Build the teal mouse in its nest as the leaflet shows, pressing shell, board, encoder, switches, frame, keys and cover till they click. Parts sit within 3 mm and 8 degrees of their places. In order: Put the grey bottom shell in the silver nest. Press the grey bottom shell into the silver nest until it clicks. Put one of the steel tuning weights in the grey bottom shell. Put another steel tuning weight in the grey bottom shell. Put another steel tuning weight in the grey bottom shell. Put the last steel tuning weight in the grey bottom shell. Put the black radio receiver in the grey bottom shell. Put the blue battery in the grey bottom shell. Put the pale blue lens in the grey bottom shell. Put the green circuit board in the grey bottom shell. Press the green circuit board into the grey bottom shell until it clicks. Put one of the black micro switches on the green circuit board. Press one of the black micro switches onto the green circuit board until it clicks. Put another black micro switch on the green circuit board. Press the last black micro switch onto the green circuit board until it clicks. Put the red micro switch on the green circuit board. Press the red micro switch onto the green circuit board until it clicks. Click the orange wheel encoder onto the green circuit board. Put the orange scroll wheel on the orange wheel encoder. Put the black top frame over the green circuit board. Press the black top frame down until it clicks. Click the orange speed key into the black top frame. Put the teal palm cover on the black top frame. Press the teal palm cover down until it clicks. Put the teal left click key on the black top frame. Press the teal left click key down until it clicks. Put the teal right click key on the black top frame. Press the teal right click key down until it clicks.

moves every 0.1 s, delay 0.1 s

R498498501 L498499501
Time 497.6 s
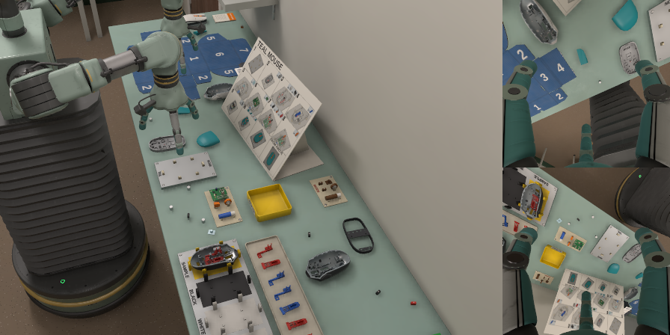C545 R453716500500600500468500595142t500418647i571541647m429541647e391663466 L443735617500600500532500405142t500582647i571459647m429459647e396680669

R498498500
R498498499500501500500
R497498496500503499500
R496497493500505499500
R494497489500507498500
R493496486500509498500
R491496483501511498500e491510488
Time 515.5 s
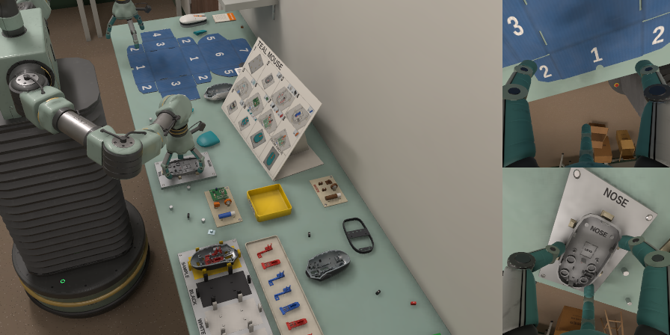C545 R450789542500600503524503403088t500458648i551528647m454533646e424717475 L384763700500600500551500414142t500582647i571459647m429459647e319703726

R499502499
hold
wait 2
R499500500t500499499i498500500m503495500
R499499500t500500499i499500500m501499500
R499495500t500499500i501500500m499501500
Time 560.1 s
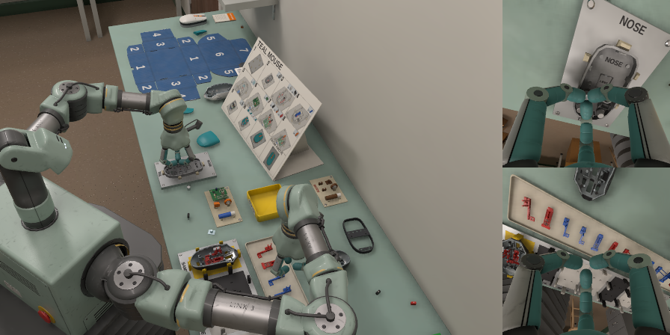C545 R528763427500600501527501404013t500486632i512507632m487507633e536708356 L446790546501600500593499464005t500511633i509496632m490495632e378716530

hold
hold
Li497501498m503502498
hold
hold
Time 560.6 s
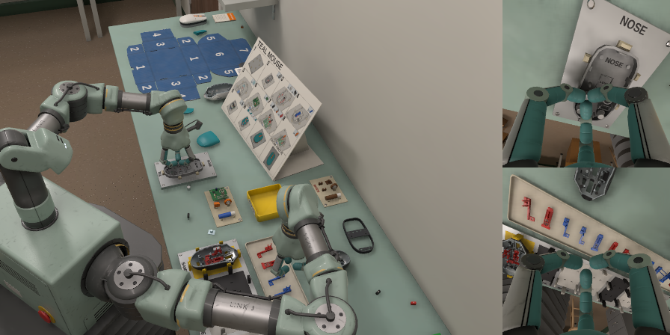C545 R528763427500600501527501404013t500486632i512507632m487507633e536708356 L446790546501600500593499464005t500511633i509496632m490494633e378716530

hold
Lt500499499i498501499m502501499
Lt500499500i499500500m501500500
Lt500501500i501499500m499499500
Lt500503500i503499500m497499500
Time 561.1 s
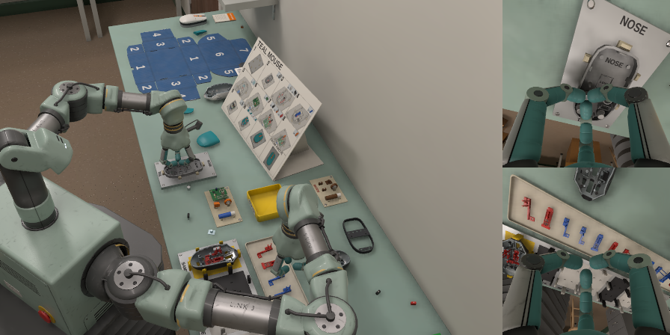C545 R528763427500600501527501404013t500486632i512507632m487507633e536708356 L446790546501600500593499464006t500511633i509495632m490494633e378716530

Lt500504500i503498500m497498500
Lm498499500
L498499499
Li501499500
L498497499
L499494499
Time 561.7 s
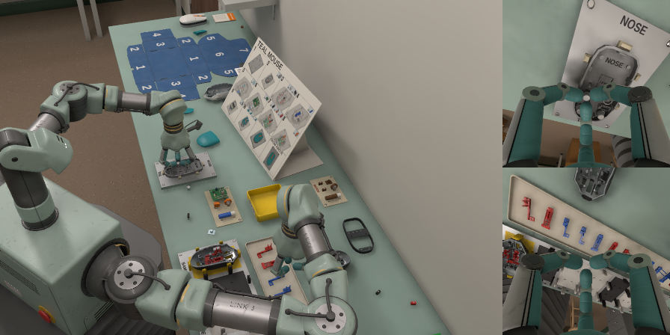C545 R528763427500600501527501404013t500486632i512507632m487507633e536708356 L446790546501600500593499464013t500514633i512493632m488493633e378716530

L499488498500501500500
L500481495500504500500
L502477487500511500500
L505477476500520500500
L509482464500530500500
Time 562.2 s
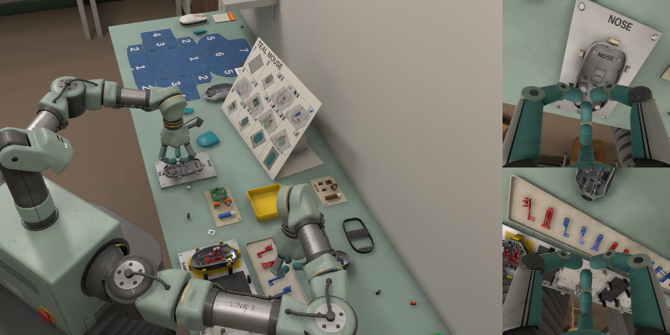C545 R528763427500600501527501404013t500486632i512507632m487507633e536708356 L447784543501600500589499455013t500515633i512493632m488493633e378712530

L512488454501539500500
L513494451501542500500
L512497455500538500500
L508499466500529500500
L504500479499518500500
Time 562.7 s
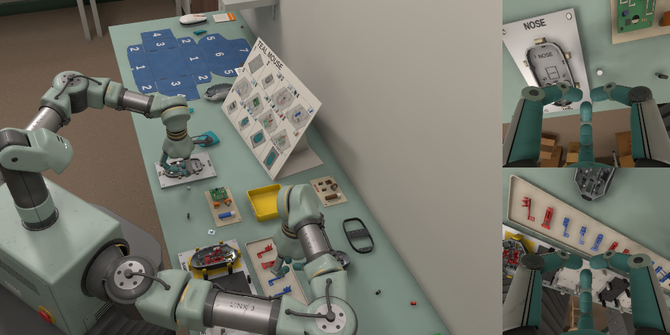C545 R528763427500600501527501404013t500486632i512507632m487507633e536708356 L452781525500600500555500416013t500515633i512493632m488493633e382708529

L501502490
L500505496
L499506498
hold
hold
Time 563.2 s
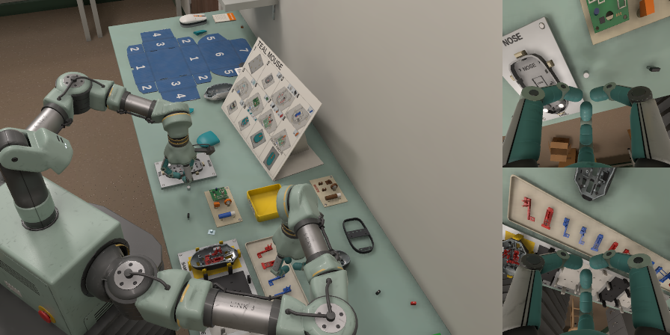C545 R528763427500600501527501404013t500486632i512507632m487507633e536708356 L452783523500600500548500412013t500515633i512493632m488493633e383708528

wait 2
L501500500t500505500i504498500m496498500
L504502500
L507506500501501500500
L509511499t500501500
L508516499
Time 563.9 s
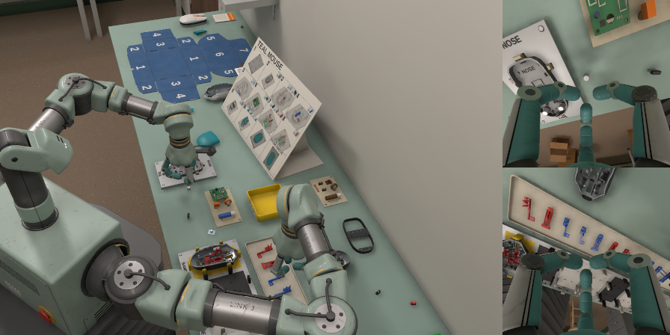C545 R528763427500600501527501404013t500486632i512507632m487507633e536708356 L454784523500600500548500412021t500519633i516491632m484491633e385709528

L505519500
L502519500
L500517500e502519499
Re501501501 L499512499e503514499
L498509499
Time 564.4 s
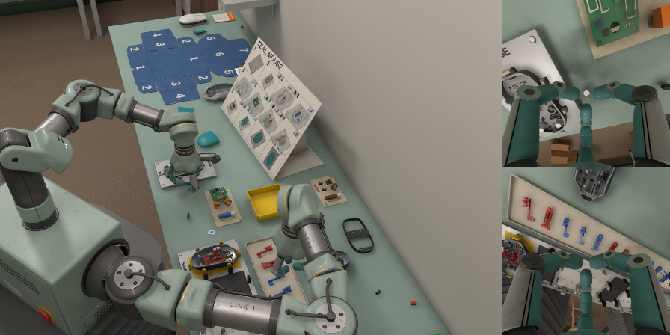C545 R528763427500600501527501404013t500486632i512507632m487507633e536709356 L456792523500600501548500412022t500519633i516491632m484491633e388714527

hold
hold
hold
L499499500
hold
hold
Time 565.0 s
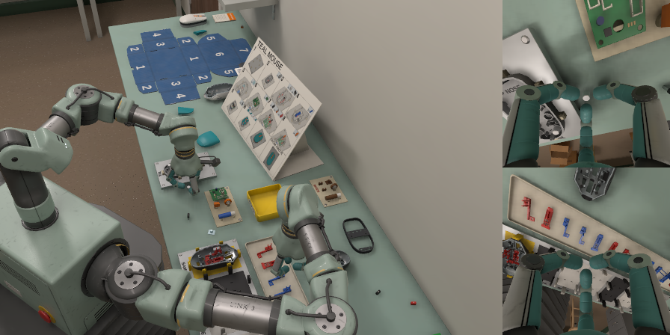C545 R528763427500600501527501404013t500486632i512507632m487507633e536709356 L456794523500600501548500412022t500519633i516491632m484491633e388717527

Lt500494500i496502500m505503500
hold
Lt500495500i496502500
Lt500495500i496502500m505503500
Lt500496500i496502500m505503500
Lt500495500i496502500m505503500
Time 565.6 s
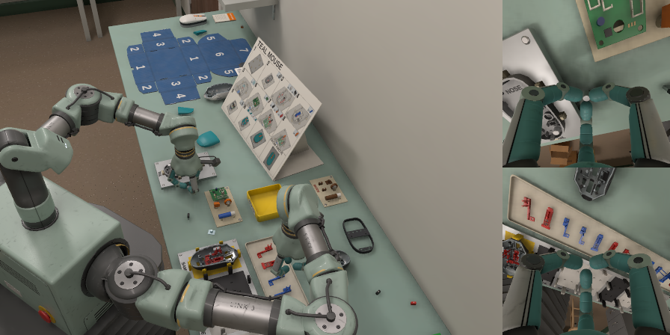C545 R528763427500600501527501404013t500486632i512507632m487507633e536709356 L456794523500600500548500412010t500513633i512493632m489494633e388717527

Lt500500499i496502500m500500499
Lt500499500i499500500m502501499
Lt500498498i497502497m504502497
Lt500497498
L498498500i497502497m505503497
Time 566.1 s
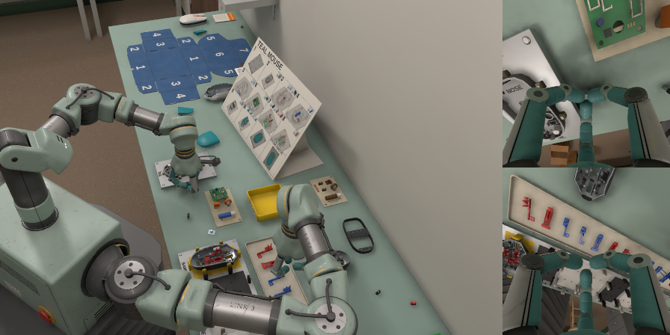C545 R528763427500600501527501404013t500486632i512507632m487507633e536709357 L456794522500600500548500412005t500510633i509494633m491494633e388717527

L499494500t500496498
L498487501i496503497
L497478502
L493474509m505504497
L488474519
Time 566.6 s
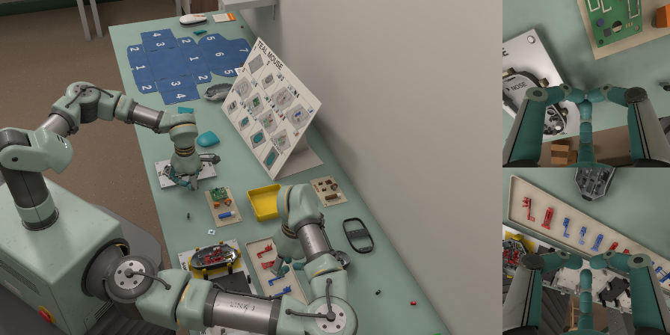C545 R528763427500600501527501404013t500486632i512507632m487507633e536709356 L456790523500600500548500412005t500510633i509494633m491494633e387713527

L483480529499499500500
L480487535
L481494533
L486498524
L491500514
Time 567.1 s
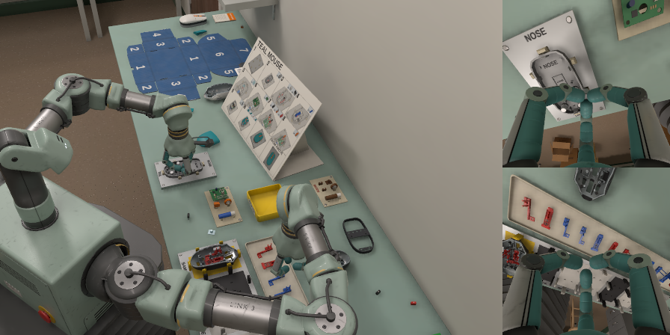C545 R528763427500600501527501404013t500486632i512507632m487507633e536709356 L450784535500600499548499412005t500510633i510495633m491495634e380710529

L495503506
L497504502
hold
hold
hold
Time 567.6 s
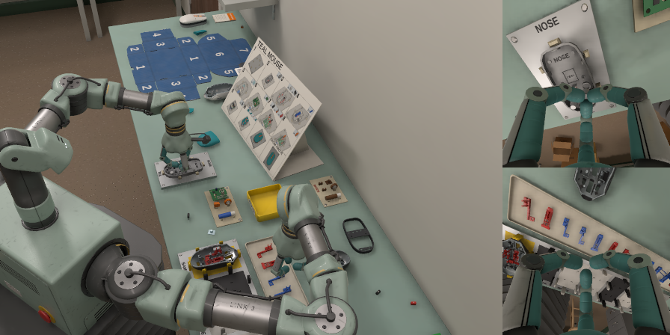C545 R528763427500600501527501404013t500486632i512507632m487507633e536709356 L448785537500600500548500412005t500510633i510495633m491495634e380710529

L499499499
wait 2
L499501499
L499503498501500499500
L499505498
L499506498
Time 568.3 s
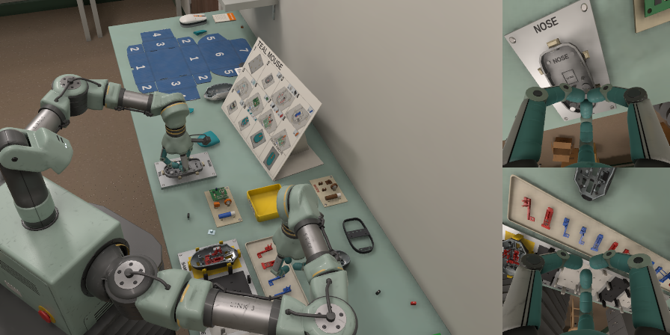C545 R528763427500600501527501404013t500486632i512507632m487507633e536709356 L449787537501600500548500412005t500510633i510495633m491495634e380711529

L499506499
L499506500
L499505500
L499503500
L499502499
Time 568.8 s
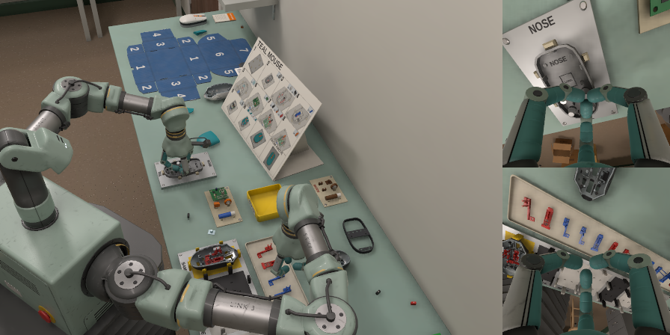C545 R528763427500600501527501404013t500486632i512507632m487507633e536709356 L449789537501600500548500412005t500510633i510495633m491495634e380713529

L498502499t500497498m506502496
L498503499
L499504499m506503495
Lt500497498
L499503499i495502497
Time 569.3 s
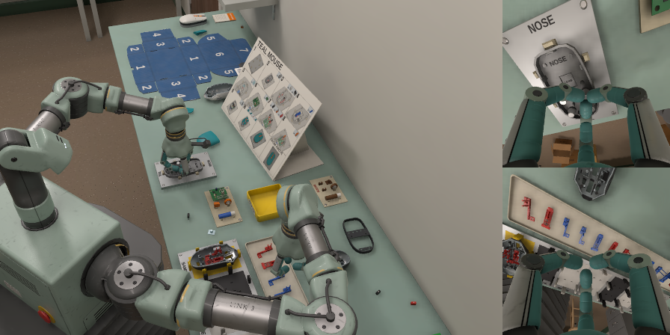C545 R528763427500600501527501404013t500486632i512507632m487507633e536709356 L449790537501600501548500413005t500510632i510495632m491494634e380713529

L499499500
hold
hold
hold
L499499499
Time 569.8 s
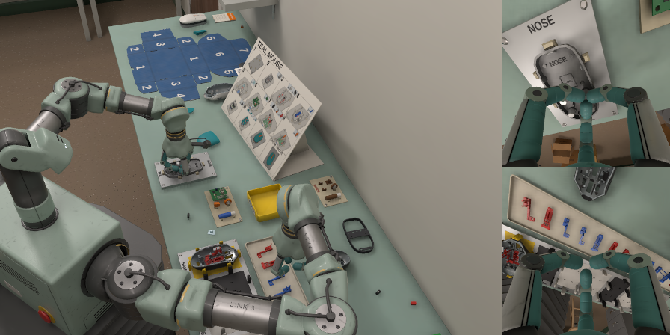C545 R528763427500600501527501404013t500486632i512507632m487507633e536709356 L449790537501600500548500412005t500510632i510495632m490495633e380713529

hold
hold
L498500499499500501500
hold
L500500499
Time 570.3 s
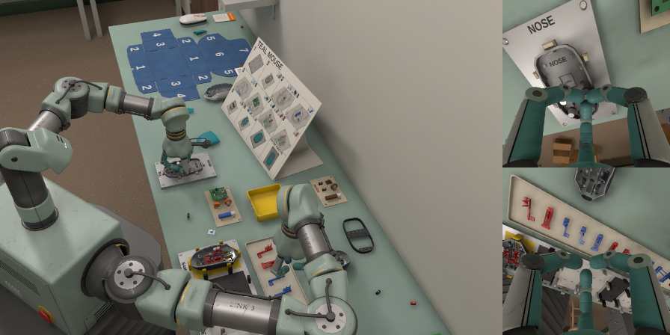C545 R528763427500600501527501404013t500486632i512507632m487507633e536709356 L449789537500600500548500412005t500510632i510494632m491495633e380713529

L500500500
hold
L498501501i495503497m507503496
L497501501
L496501500
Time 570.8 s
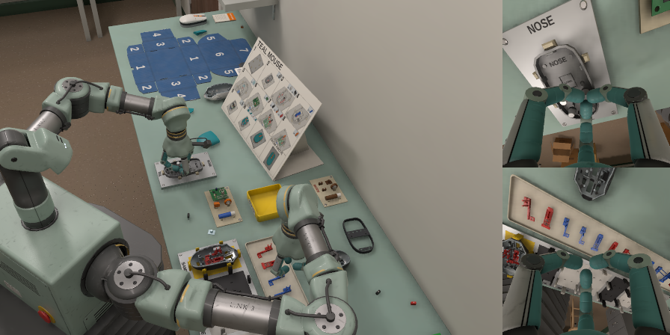C545 R528763427500600501527501404013t500486632i512507632m487507633e536709356 L449789537500600500548500412005t500510632i510494632m491495633e381713529

L496501499
L496500498
L498500497
L500500496
L502499497t500498499m507503495
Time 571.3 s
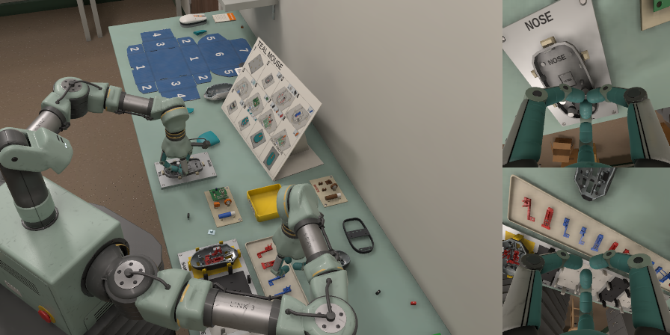C545 R528763427500600501527501404013t500486632i512507632m487507633e536709356 L448790537500600500548500412005t500510633i509494632m491494634e380713529

L502499498t500499500i496502498m506503496
L502499500
L500500502t500498499m503502498
L499500503i497502498m503502498
L497500503t500497498i497502498m504503498
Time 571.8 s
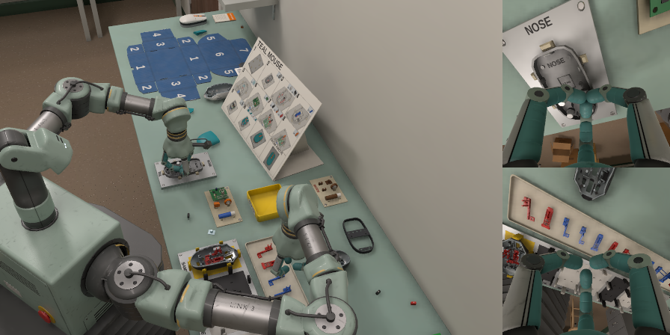C545 R528763427500600501527501404013t500486632i512507632m487507633e536709356 L449790537500600500548500412001t500509632i508496631m493496632e381713529

L497500502m504502498
L497500500
L498501500
L498502500
hold
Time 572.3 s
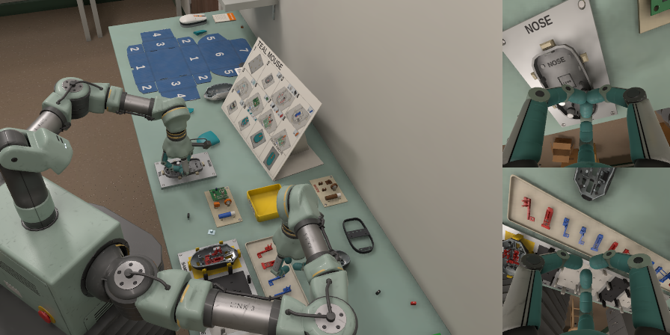C545 R528763427500600501527501404013t500486632i512507632m487507633e536709357 L449790537500600500548500412000t500509632i507496631m494496631e381713529

hold
L498499500
L498496500
L498492500
L498488500m503502498
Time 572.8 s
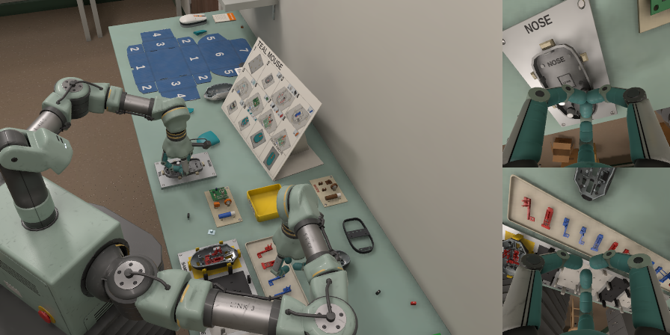C545 R528763427500600501527501404013t500486632i512507632m487507633e536709357 L449789537500600500548500412000t500508632i507496631m494497632e380713529

L499485500t500498499i498500499
L499484500t500496501i497501502m502501501
L499487500
hold
Lt500497497i497502497m504503497
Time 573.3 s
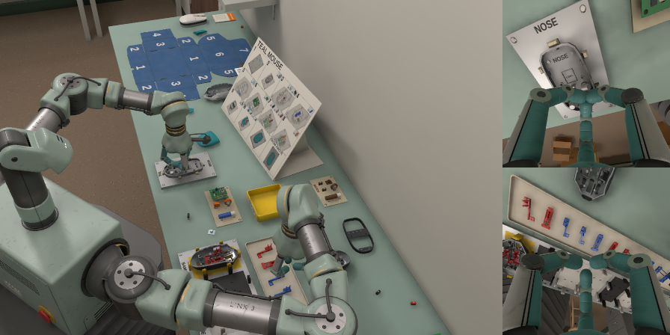C545 R528763427500600501527501404013t500486632i512507632m487507633e536709356 L449784537500600500548500412000t500507634i507496634m493496634e380710529

Lt500494496i494504495m507505495
Lt500496497i496503497m505504496
L499500498503502501500t500498498i498501498m503502497
L500502497507505504500t500504498i503498499m497499498
L501504495511508506500t500510499i508495499m491496499
L502505493513510508500t500510500i509495500m491495500
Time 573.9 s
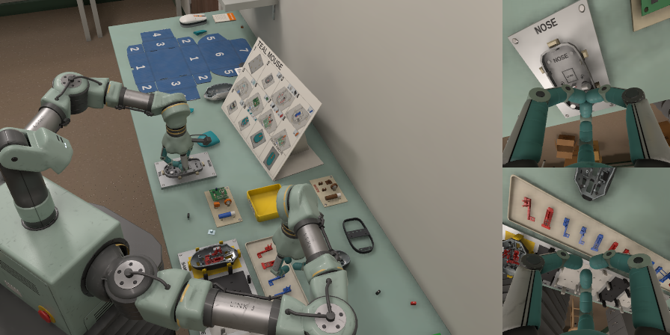C545 R528763427500600501527501404013t500486632i512507632m487507633e536709356 L449785537497600506544507411005t500511633i509495632m491495632e382708529

L502505493514510508500t500507500
L502505494514510508500
L501506496510507506500
L500507497
L499507499
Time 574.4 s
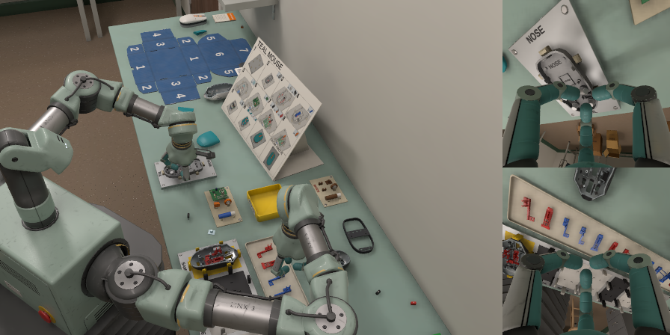C545 R528763427500600501527501404013t500486632i512507632m487507633e536709356 L450788535489597523532525409021t500518632i516491633m484491633e390706526

L498507499
L498506500
L499505499
L499504499
hold
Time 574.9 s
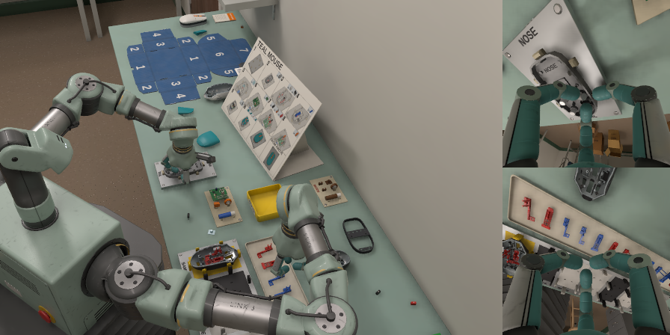C545 R528763427500600501527501404013t500486632i512507632m487507633e536709356 L450791535488597523532525409021t500518632i516491633m484491633e391708526

L499501500
hold
hold
hold
Lt500495500i496503500m505503499
hold
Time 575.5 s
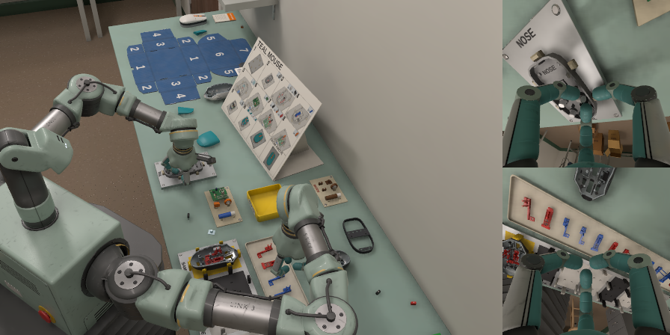C545 R528763427500600501527501404013t500486632i512507632m487507633e536709356 L450791535489597523532525409019t500517633i515491633m485491633e391708526

Lt500495500i495503500
Lt500498500i498501500m501500500
Lt500500499i498501498m503502498
Lt500500498i497501497m504502497
Lt500498499i496502497m505503497
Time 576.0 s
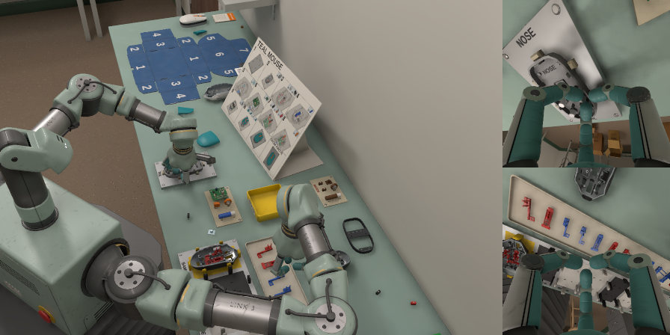C545 R528763427500600501527501404013t500486632i512507632m487507633e536709356 L450791535489597523532525409011t500513632i512494632m487493633e391708526

hold
hold
hold
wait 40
L499498499
L499495499
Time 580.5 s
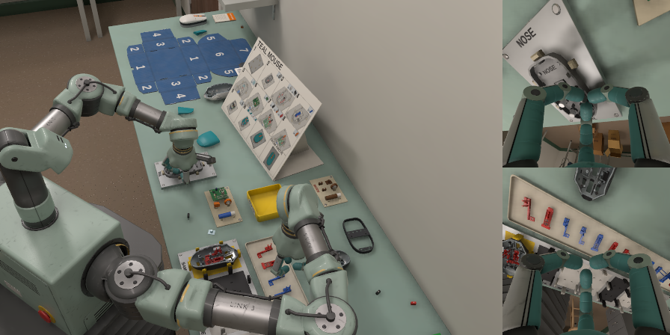C545 R528763427500600501527501404013t500486632i512507632m487507633e536709356 L450791535489597523532525409009t500511631i512495632m487493633e391708526

L499490499
L498482498500501500500
L497476495499501500500m505503497
L495475487497503498500
L493478477494505497500
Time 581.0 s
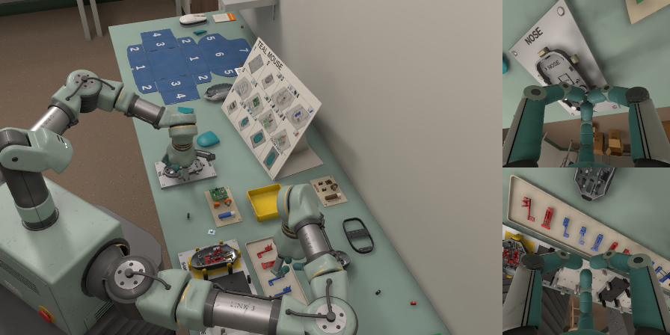C545 R528763427500600501527501404013t500486632i512507632m487507633e536709356 L450785533489597522531524408009t500511631i512496632m488494633e389704526

L490485463490508495500
L488491453487510495500
L487496450486511495500
L488498454487510495500
L490499465489508496500
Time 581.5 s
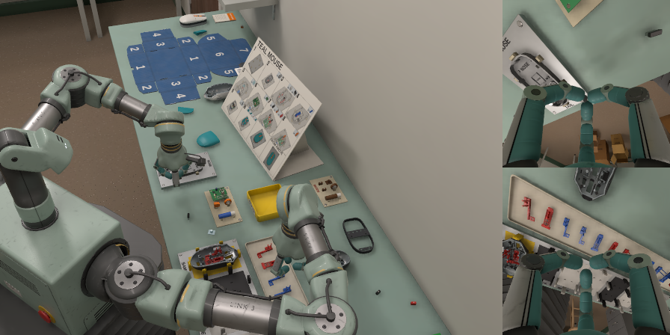C545 R528763427500600501527501404013t500486632i512507632m487507633e536709356 L446781518497600509520509403009t500511631i512496632m488494633e383703528

L493499476492505498500
L496499487
hold
hold
hold
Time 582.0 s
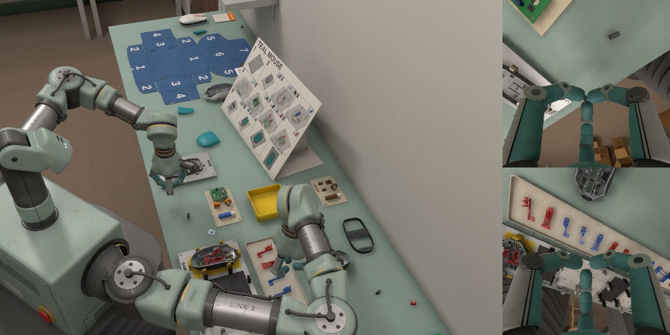C545 R528763427500600501527501404013t500486632i512507632m487507633e536709356 L444781509500600500515500401009t500511631i512496632m488494633e379705529

hold
L498500500496500499500
L498501500492500498500
L499504501485500497500
L499506500480500496500
L499509501474500495500
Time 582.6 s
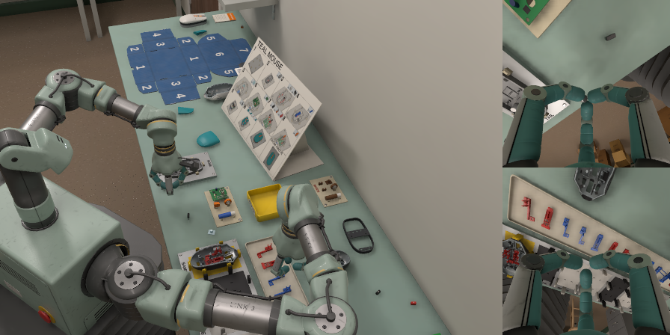C545 R528763427500600501527501404013t500486632i512507632m487507633e536709356 L444782509501599490515490402009t500511631i512496632m488494633e377707530

L499509500470500495500
L498510501469500495500
L499509500470500495500
L499508500474500495500
L499508500479500496500
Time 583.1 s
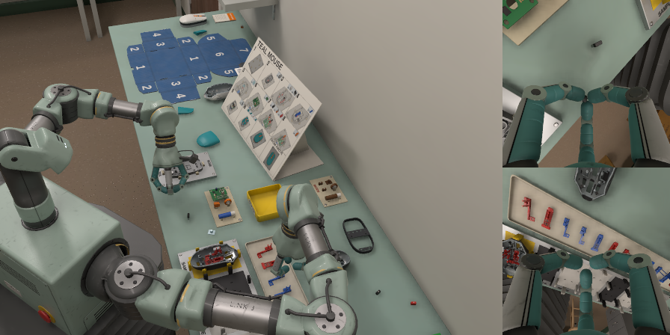C545 R528763427500600501527501404013t500486632i512507632m487507633e536709356 L444786508507585448513447416009t500511631i512496632m488494633e371722531

L499509499486500497500
L499511499
L499510499
L499508499
L498505500
